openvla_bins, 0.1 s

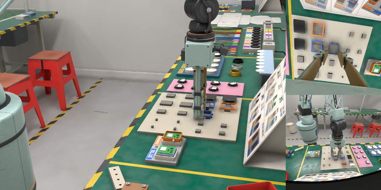R 193 45 1311, 4 93 37, -28 37 -89, 44. Camera 1371, -4 -93 -37

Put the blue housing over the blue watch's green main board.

128 124 126 128 128 128 57
